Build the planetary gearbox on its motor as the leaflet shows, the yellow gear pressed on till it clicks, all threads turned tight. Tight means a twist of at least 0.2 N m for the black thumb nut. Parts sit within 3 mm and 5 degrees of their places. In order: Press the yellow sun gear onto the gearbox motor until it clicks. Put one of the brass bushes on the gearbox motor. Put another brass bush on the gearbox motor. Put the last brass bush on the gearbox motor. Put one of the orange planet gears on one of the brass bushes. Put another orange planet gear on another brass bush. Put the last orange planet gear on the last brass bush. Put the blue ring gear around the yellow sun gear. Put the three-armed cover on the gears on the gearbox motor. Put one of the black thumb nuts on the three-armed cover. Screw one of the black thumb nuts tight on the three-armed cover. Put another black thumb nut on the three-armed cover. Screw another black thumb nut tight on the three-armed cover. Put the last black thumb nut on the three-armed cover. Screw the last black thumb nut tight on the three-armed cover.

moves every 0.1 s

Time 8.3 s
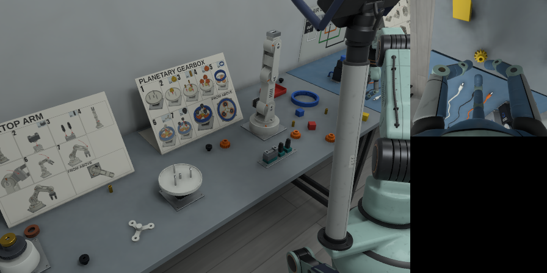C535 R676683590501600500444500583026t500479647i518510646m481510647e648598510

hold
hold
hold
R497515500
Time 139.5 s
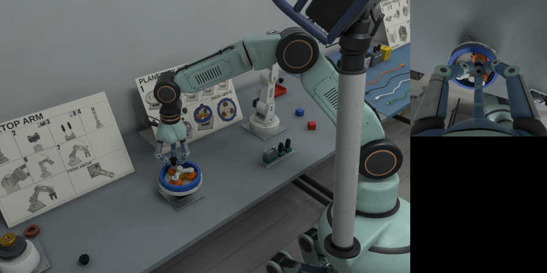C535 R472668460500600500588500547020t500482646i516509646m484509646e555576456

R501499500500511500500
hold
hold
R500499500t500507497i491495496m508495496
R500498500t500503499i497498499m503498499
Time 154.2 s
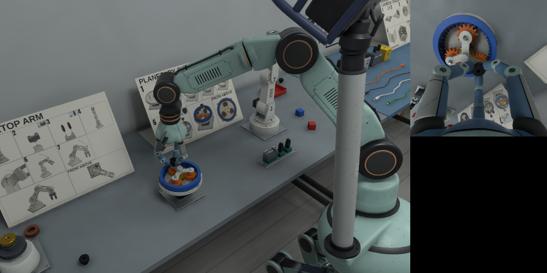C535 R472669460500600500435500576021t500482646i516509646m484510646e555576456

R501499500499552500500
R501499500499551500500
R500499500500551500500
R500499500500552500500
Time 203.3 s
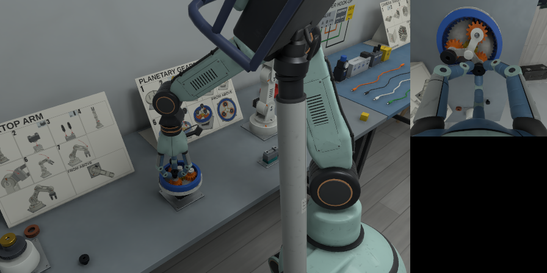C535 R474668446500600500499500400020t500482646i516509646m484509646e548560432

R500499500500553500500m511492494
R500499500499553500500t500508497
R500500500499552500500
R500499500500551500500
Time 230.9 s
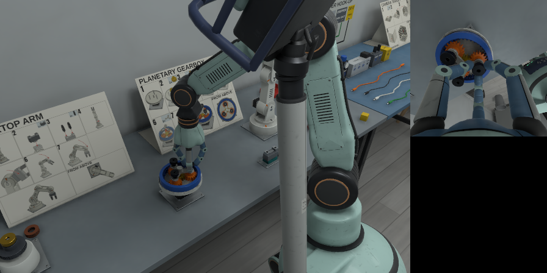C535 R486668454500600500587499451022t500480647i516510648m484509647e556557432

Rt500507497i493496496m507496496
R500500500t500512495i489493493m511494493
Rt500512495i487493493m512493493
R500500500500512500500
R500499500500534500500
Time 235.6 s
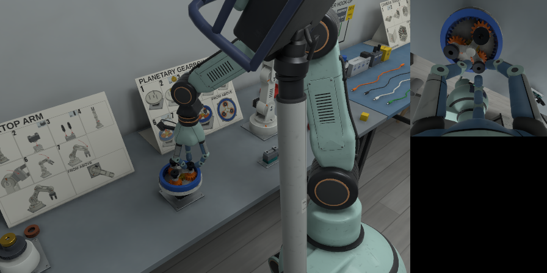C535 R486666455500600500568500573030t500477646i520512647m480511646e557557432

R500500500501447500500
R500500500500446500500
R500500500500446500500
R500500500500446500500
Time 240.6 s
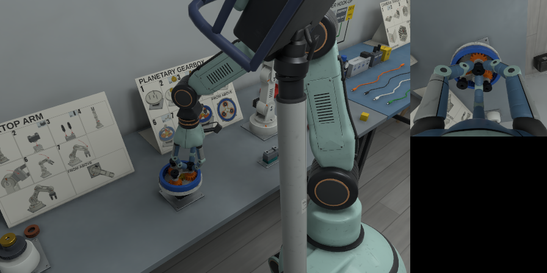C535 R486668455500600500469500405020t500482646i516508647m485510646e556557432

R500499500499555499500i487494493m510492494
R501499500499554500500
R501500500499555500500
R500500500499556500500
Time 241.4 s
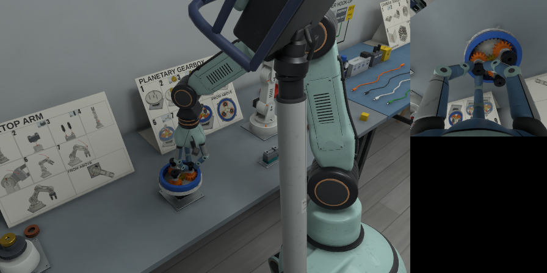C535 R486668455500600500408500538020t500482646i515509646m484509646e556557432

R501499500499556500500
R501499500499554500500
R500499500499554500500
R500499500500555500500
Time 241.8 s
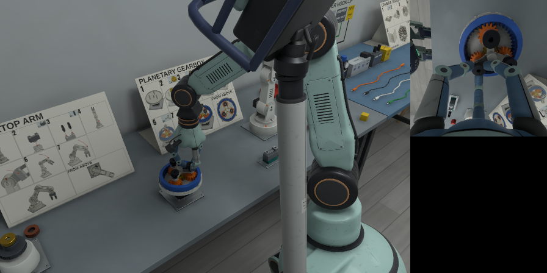C535 R486668455500600500465500594020t500482646i516509646m484509646e556557432

R500499500500556500500
R500499500499555500500
R500499500499555500500
R500499499500554500500
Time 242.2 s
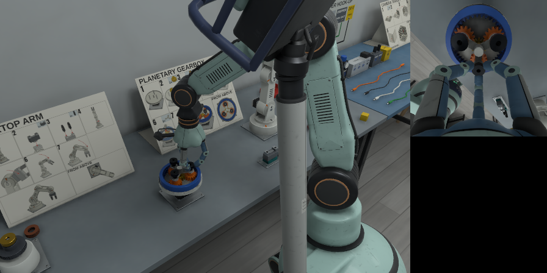C535 R486668455500600500545500589020t500482646i516509646m484509646e556557432

R500499499500555500500m510491494
R500499500499555500500
R500499500499542500500
R500499500500521500500
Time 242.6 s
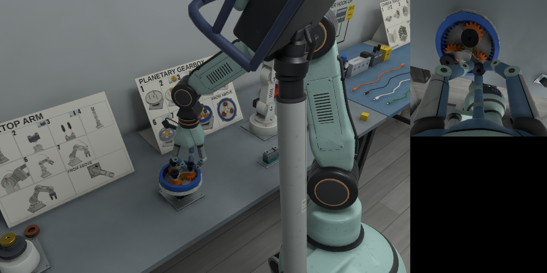C535 R486668455500600499591501540020t500482646i515509646m484509646e556557432

hold
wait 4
R500498499
hold
hold
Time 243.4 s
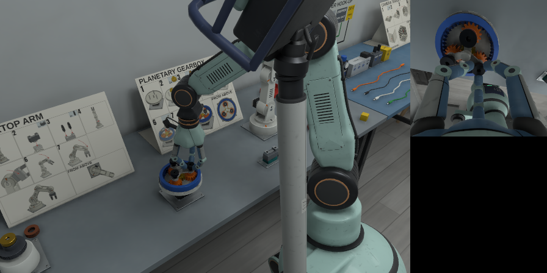C535 R486668455500600500592500539020t500482646i516509646m484509646e556557432

Rt500507497i490494495m508494496
R500497500t500502499i497498499m503498499
R500496500500498500500t500499500i501501500m499500500
R500495499500495500500t500497500i503502500m497501500
R500496499500484500500t500497500m497502500
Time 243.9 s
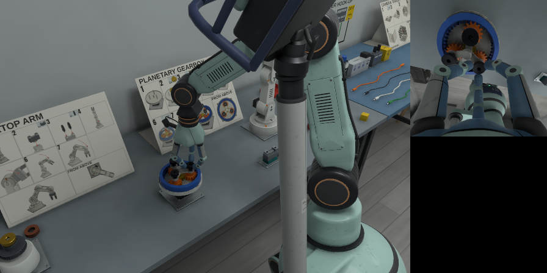C535 R486666454500600500589500545025t500479647i518511647m482510646e556557432

R500498500500472500500t500497500
R500499501501459500500i502501500m499501500
R500499501501449500500
R500500500500445500500i501500500m499500500
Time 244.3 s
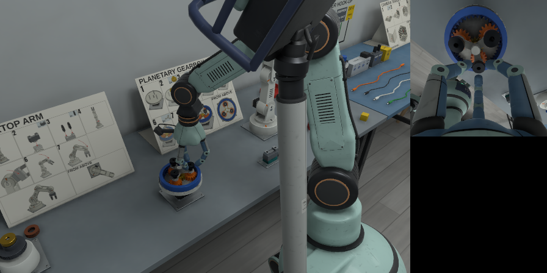C535 R486666455500600500543500590030t500477647i520512647m481511646e557557431

R500500500500445500500m499501500
R500500500501444500500
R500500500501445500500
R500500500500444500500
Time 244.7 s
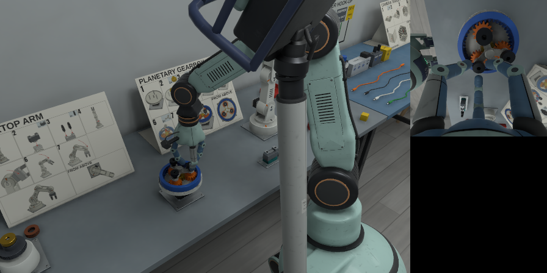C535 R486666454500600500462500592030t500477647i520512647m480512646e557557431

R500500500500445500500
R500500500500445500500
R500500500501445500500
R500500500501444500500
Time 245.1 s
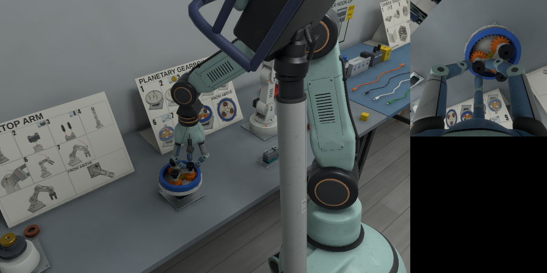C535 R486666455500600500406500533030t500477647i520512647m480512646e557557431

R500500500500445500500
R500500500500445500500
R500500500501446500500
R500500500501445500500
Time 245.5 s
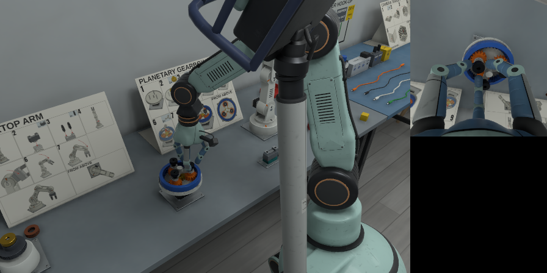C535 R486666454500600500412500453030t500477647i520512647m480512646e557557431

R500500500500445500500
R500500500500444500500
R500500500501445500500
R500500500501444500500
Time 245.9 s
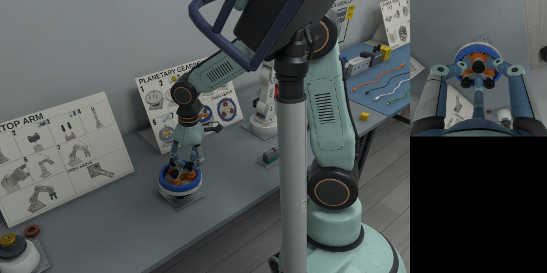C535 R486666455500600500476500403030t500477647i520512647m480512646e557557432

R500500500500444500500
R500500500500444500500
R500501500501447501500
R500503500501459501500
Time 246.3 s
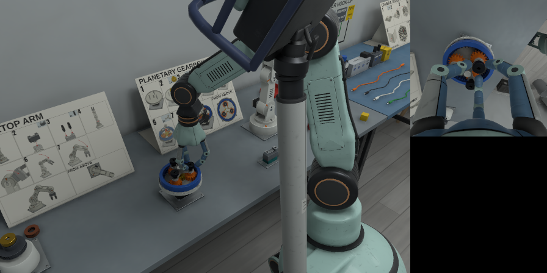C535 R486666454500600500553500415030t500477647i520512647m480512646e557557432

R501505500500476500500
R500505500500489500500
R500502500500496500500
hold
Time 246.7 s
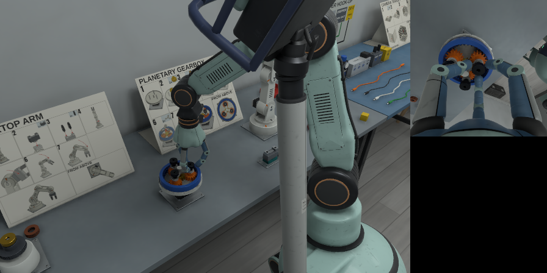C535 R486668454500600500566500425030t500477647i520512647m480512646e556557432

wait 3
R500501500
hold
R500501500
hold
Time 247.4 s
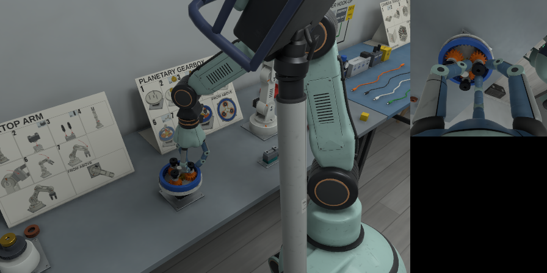C535 R486668454500600500566500424030t500477647i520512647m480512646e556557432

hold
Rt500505500i495497500m504498500
hold
Rt500505500i495497500m504497500
Rt500500499i495497500m504497500
Rt500502499i498499499m500499500
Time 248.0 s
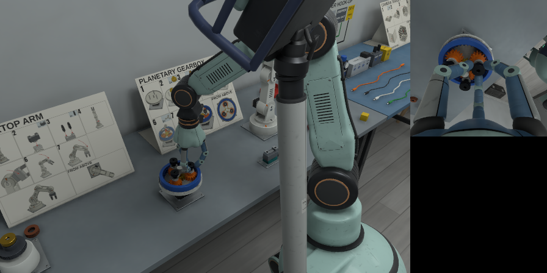C535 R486668454500600500566500424023t500480647i516509648m483510647e556557432

Rt500513494i485491491m514492492
Rt500524487i472484479m527485481
Rt500531481i464479470m535480471
R500499500500504500500
R500499500500522500500m533480473
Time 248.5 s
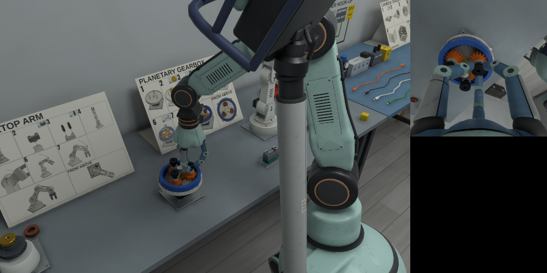C535 R486668455500600500564500423018t500482646i515508646m485509646e556557432

R500499500500541500500
R500499500499550500500
R500499500499552500500
R500499500500553500500
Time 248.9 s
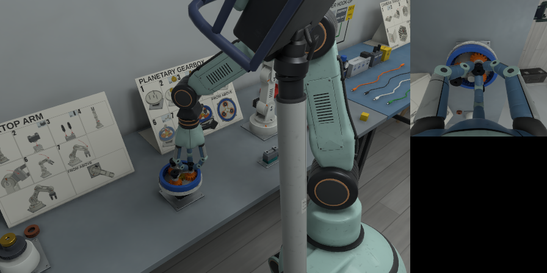C535 R486668455500600500500500400018t500483646i514509646m485509646e556557432

R500499500500552500500
R500499500499553500500
R500499500499551500500
R500499500499551500500
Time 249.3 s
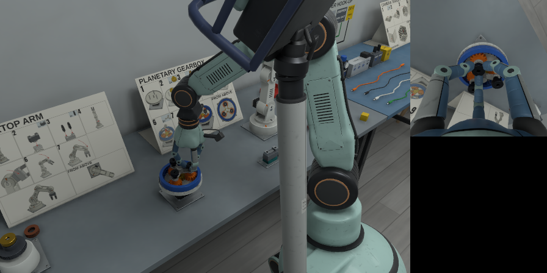C535 R486668455500600500430500429018t500483646i514509646m485509646e556557432

R500499500499552500500
R500499500499552500500
R500499500500552500500
R500499500500553500500
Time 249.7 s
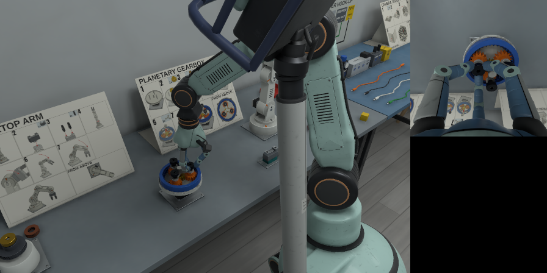C535 R486668454500600500400500499018t500483646i514509646m485509646e556557432

R500499500499553500500
R501499500499552500500
R501499500499551500500
R500499500499551500500
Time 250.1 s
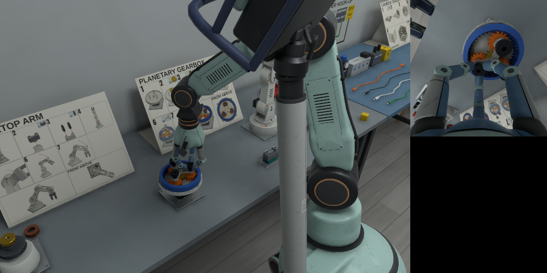C535 R486668455500600500428500570018t500483646i515509646m485509646e556557432

R500499500500551500500
R501499500500545500500
R501499500499536500500
R500499500499531500500
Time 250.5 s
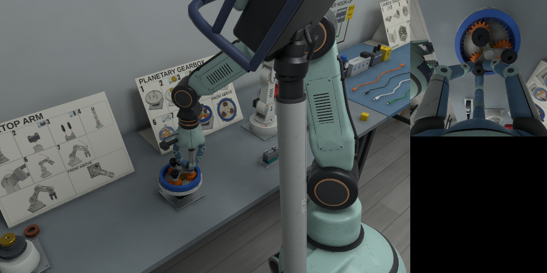C535 R486668455500600500487500599018t500483646i516508646m486510645e556557432

R500499500500528500500
R500499500500525500500t500528483i463482470m531478473
R500499500500522500500
R500499500500520500500m529477473
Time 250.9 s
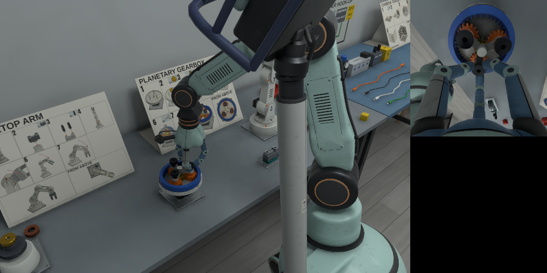C535 R486668455500600500525500597018t500483646i516507646m487511645e556557432

R500499500500519500500
R500499500500518500500
R500499500500516500500
R500499500500512500500i462485470m528475474
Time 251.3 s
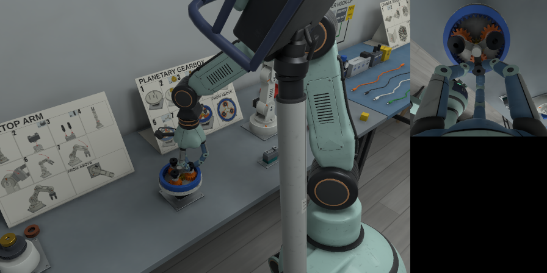C535 R486668455500600500549500587018t500483646i516505646m488512645e556557432

R500499500500507500500
R501498499500505500500i461487470m527472473
R501498499500505500500
R501499499500505499500t501528483i461489471m527471473
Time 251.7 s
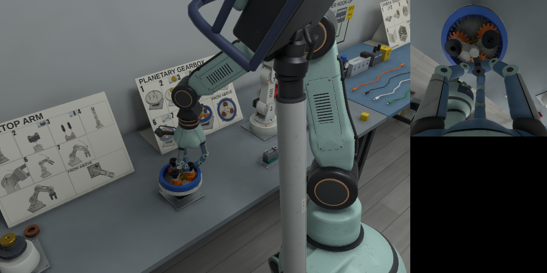C535 R486668455500600500557500582018t500483646i516504646m488513645e556557432

R501499499500505499500
R501498499499508500500t501528483i460490471m526470473
R501498499499512500500
R501499499500510500500i460491470m526469472
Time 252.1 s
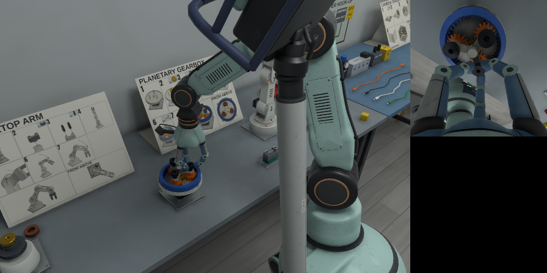C535 R486668455500600499566501575018t500483646i516504646m488513645e555557432

R501499499500507500500
R501498499500506500500t501528482i460492470m525468472
R501499499500505500500
R501499499500505500500t501529483i459493471m525467472
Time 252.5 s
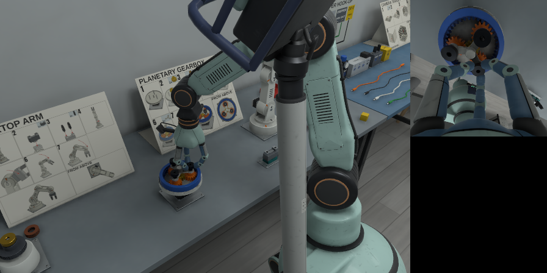C535 R486668455500600500572500569018t500483646i516505646m487512645e556557432

R501498499500505500500t501528483
R501498499500505500500t501528483
R500500499500499500500t501529482i465485472m525467471
Rt501532480i489476484m526473474
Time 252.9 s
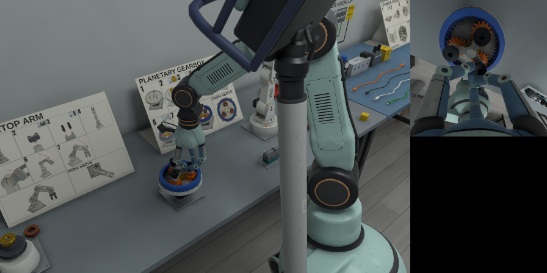C535 R485668454499600500575501566015t500486645i484506629m490488637e556557432

Rt500527483i500485498m527503486
hold
R503500503t500527483i496487494m528502485
Rt500528482i491490491m527497483
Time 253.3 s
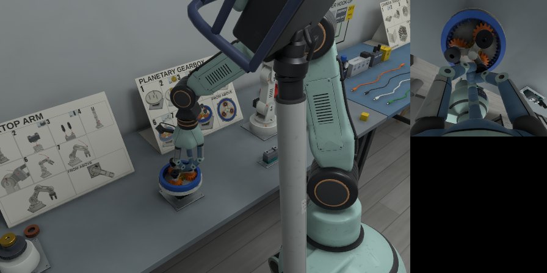C535 R485668454499600500574501567010t500488646i488503634m491489638e555557432

R503498503t500519488i500495498m519501490
R503497502t500499499i517506509m502510502
R503495502t500489500i530513512m488518507
R503493503t500487500i528513511m485519507
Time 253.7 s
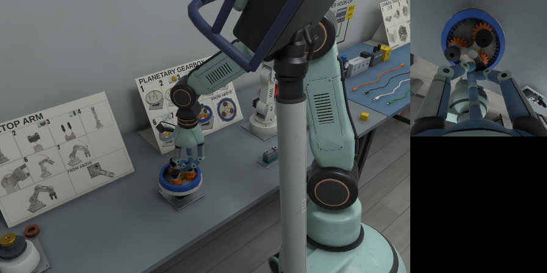C535 R485667454500600499574501567008t500484646i498506639m489492640e556557432

R502493503t500488500i527511509m486518507
R501494503500495500500t500495500i523507506m494514503
R502495502501478500500t500500501i512500502m499507501
R503497502501461500500t500502500i501497500
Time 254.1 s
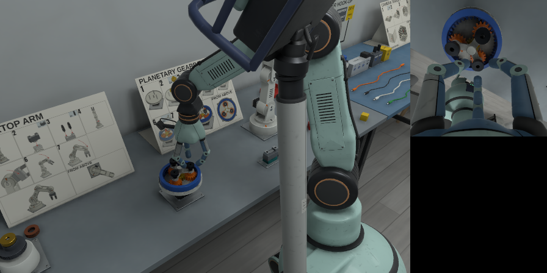C535 R486664455500600500564500577039t500474646i526516648m477512647e558556431

R502499501501454499500i496497499m501500500
R500500501501458499500i495498499m501500500
R500500500500474500500
hold
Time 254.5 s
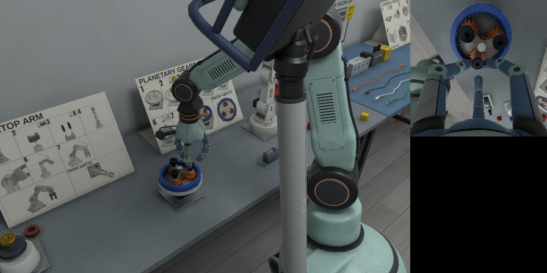C535 R487664455500600500513500599035t500475646i522513647m478513647e558556431

R500500500500499500500
hold
hold
hold
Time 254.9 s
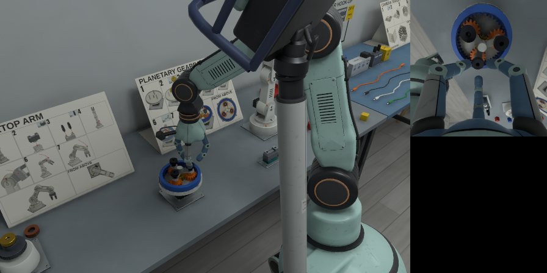C535 R487664455500600500512500599034t500475646i522513647m478513647e558556431

R499503498
R497506497
R497508498
R499509500
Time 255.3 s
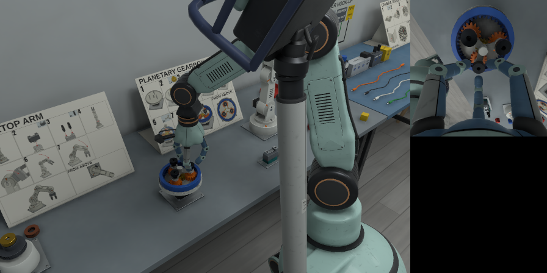C535 R486667454500600500512500599034t500475646i522513647m478513647e556557432

R500506500
R500504500
hold
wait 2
Rt500504500i496497500m505497500
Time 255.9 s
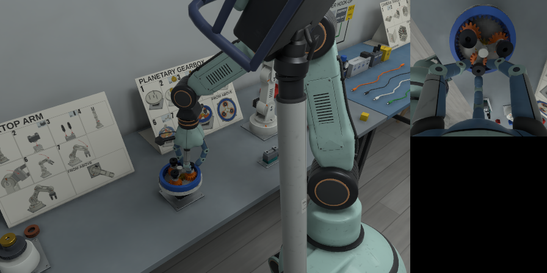C535 R486668455500600500512500599034t500475646i522513647m478513647e555557432

hold
Rt500504500i496497500m505497500
Rt500504501i495498500m505497500
Rt500504501i495498500m501499500
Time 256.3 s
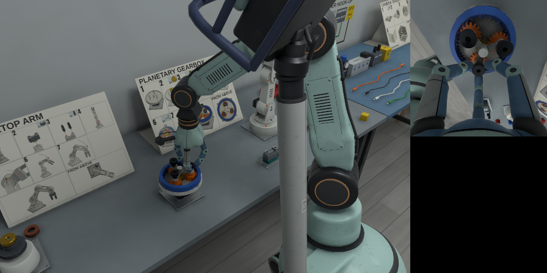C535 R486668455500600500512500599024t500480647i518510647m483510647e555557432

Rt500501500i499500500m502499499
Rt500509495i487493493m514492492
Rt500517490i478487486m524486485
Rt500518490i477486484m525486484
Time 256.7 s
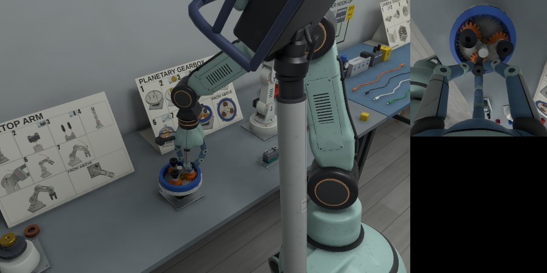C535 R486668455500600500512500599020t500482646i516508646m485510646e555557432

Ri477488486m523486485
R500499500500503500500t500519489i474487483m525484482
R500499500500508500500t500517491i477489486m522485485
R500499500500512500500t500519490i474487484m525483483
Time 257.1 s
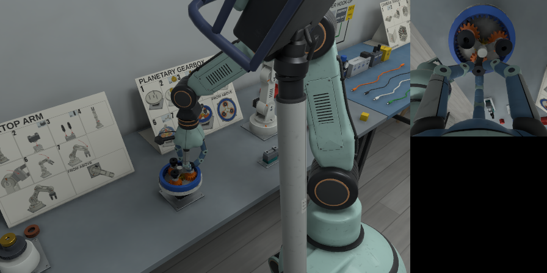C535 R486668455500600500519500598020t500482646i516507646m486511646e555557432

R500499500500514500500t500521488i471486480m527481479
R500499500499514500500t500524486i468486477m529479476
R500499500499513501500t500518490i474490484m523481483
R500499500500512501500t500516492i476492486m520483486
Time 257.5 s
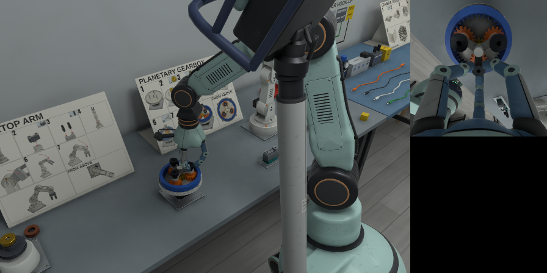C535 R486668455500600500539500592019t500482645i516506646m486511646e555557432

R500499500500510500500m520483486
R500499500500508500500t500519490i473491483m523481483
R500499500500508500500t500521488i470490480m525479480
R500499500500508500500t500523486i467488477m528477476
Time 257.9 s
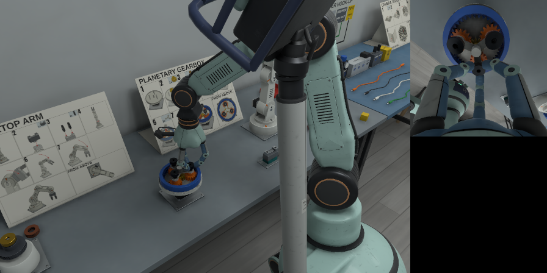C535 R486668455500600500550500586019t500483645i516506646m487511646e556557432

R500499500500507500500i467489477m527476477
R500499500500506500500
R500499500500504500500i466490477m526475477
R500499500500503500500
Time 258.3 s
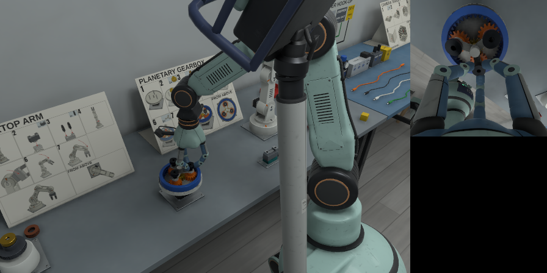C535 R486668454500600500556500583019t500483645i517506646m487512646e556557432

R500499500500503500500
R500499500500503500500i465492477m525474477
R500500500500499500500
Rm524473477
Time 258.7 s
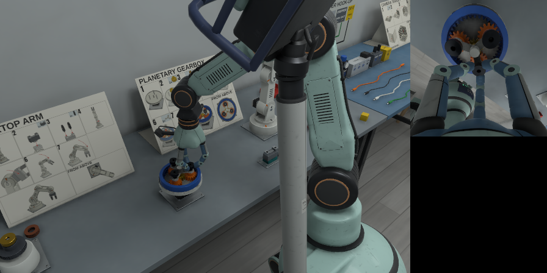C535 R486668454500600500556500583019t500483645i517506646m487512646e555557432

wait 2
Ri465493477m524472477
Rt500512494i481494490m515486490
R500499500t500501500i500499500m501500500
R500498500t500498500i502501500m498501500
R500497500t500496500i503503500m496501500
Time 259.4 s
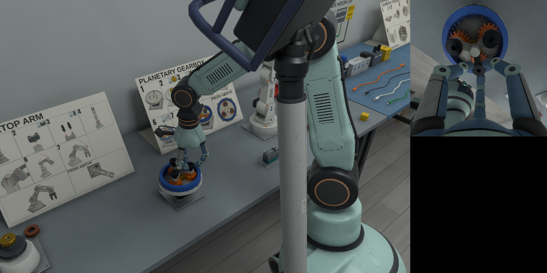C535 R486668454500600500556500583024t500481646i519506646m486513646e556557432

R500491500t500489500i508507500m489504500
R500481500t500479500i516513500m480508500
R501469500503497506500t500485500i513510500m484506500
R502461499508492515500t500492500i507507500m490503500
